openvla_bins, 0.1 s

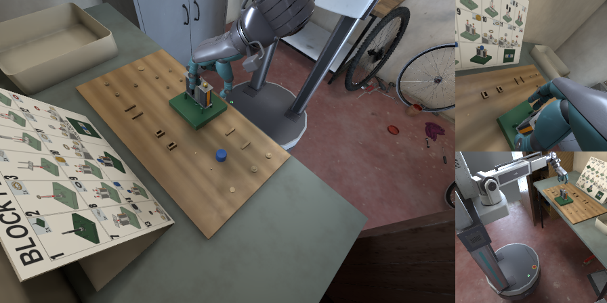R -44 -152 488, -11 49 86, -93 -35 8, 56, tips 15 12 122, 24 87 123, 6 80 123, -8 31 78, -18 32 70. Base. Camera 1325, 11 -49 -86

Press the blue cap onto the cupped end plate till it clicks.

132 145 132 128 126 126 126 128 129 128 128 126 128 128 126 128 128 128 128 128 128 128 128 128 128
